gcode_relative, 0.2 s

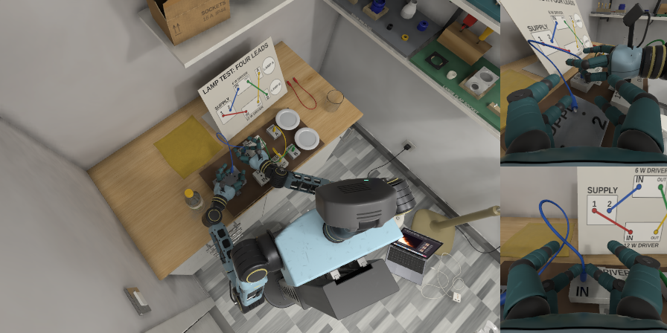R 533 73 103, 92 32 -24, 33 -94 2, 66, tips 19 -41 131, 19 41 131, -19 9 127, -19 -9 126. L 437 158 119, 71 -67 -21, -69 -73 2, 66, tips 19 41 131, 19 -41 131, -19 -26 131, -19 25 131. Base. Camera 35 256 1260, 33 -14 -94, -39 -92 0

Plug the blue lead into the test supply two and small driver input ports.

T1 G91 G1 X0.0 Y0.0 Z0.0 A0.0 B0.0 C0.0 S66.3
